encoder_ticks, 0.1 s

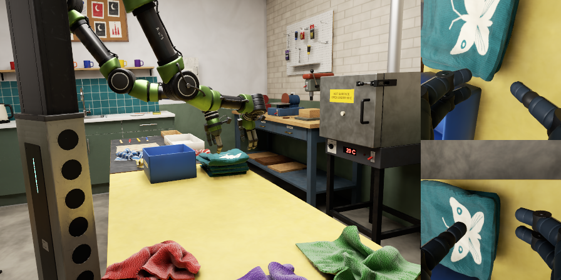R joints 17 17 65 63 -71 80, 640 -249 964, 31 25 -92, -40 -84 -36, 56, tips 0 -37 146, 12 36 147, -12 36 147. L joints -46 27 58 11 -69 102, 512 -166 959, 38 28 -88, -38 -82 -43, 45, tips 0 32 145, 12 -30 146, -12 -30 146. Torso joints 836. Base. Camera -535 -1055 1227, 74 65 -17, 65 -76 -4
2243,2244,2783,2768,1240,2955,56,0,-37,146,12,36,147,-12,36,147,1519,2351,2702,2173,1261,3206,45,0,32,145,12,-30,146,-12,-30,146,836,0,0,2048

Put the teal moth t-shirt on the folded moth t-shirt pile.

2243,2243,2784,2768,1239,2955,56,0,-37,146,12,37,147,-12,37,147,1526,2352,2703,2181,1261,3208,45,0,32,145,12,-30,146,-12,-30,146,836,0,0,2048
